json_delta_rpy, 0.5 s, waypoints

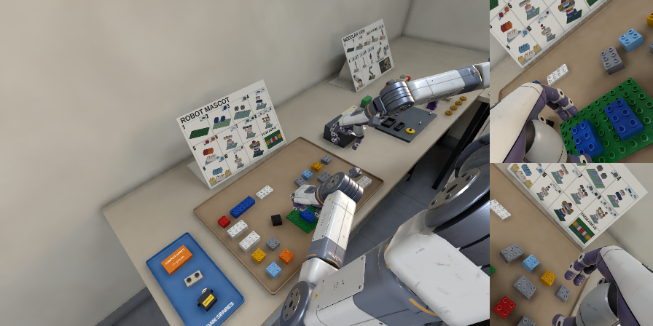R 451 -223 183, 0 0 -100, 98 17 0, 48, tips 15 15 124, 24 78 125, 6 78 125, -10 40 66, -22 39 60. L 419 6 55, 1 -1 -100, -100 -3 -1, 54, tips 15 -12 125, 24 -81 125, 7 -82 125, -10 -40 66, -21 -39 59. Base. Camera 114 481 784, 58 -45 -68, -66 -74 -8

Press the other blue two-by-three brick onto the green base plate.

{"right": {"position": {"x": 0.0, "y": 0.0, "z": -0.2}, "thumb": {"thumb_x": 0.2, "thumb_y": -0.1, "thumb_z": 0.0}, "index": {"index_x": 0.0, "index_y": 0.2, "index_z": 0.0}, "middle": {"middle_x": 0.0, "middle_y": 0.7, "middle_z": 0.3}, "ring": {"ring_x": -0.1, "ring_y": 0.3, "ring_z": 0.1}, "little": {"little_x": 0.2, "little_y": 0.1, "little_z": 0.0}}, "left": {"position": {"x": -0.2, "y": 0.0, "z": -0.3}, "grip": 0.38, "thumb": {"thumb_x": 0.1, "thumb_y": -8.5, "thumb_z": 0.0}, "index": {"index_x": 0.0, "index_y": 10.2, "index_z": 0.0}, "middle": {"middle_x": 0.0, "middle_y": 10.2, "middle_z": 0.7}, "ring": {"ring_x": -0.2, "ring_y": 0.4, "ring_z": 0.0}, "little": {"little_x": 0.2, "little_y": 0.0, "little_z": 0.1}}, "base": {"forward": 0.0, "left": -0.2, "turn_left": 0.0}}
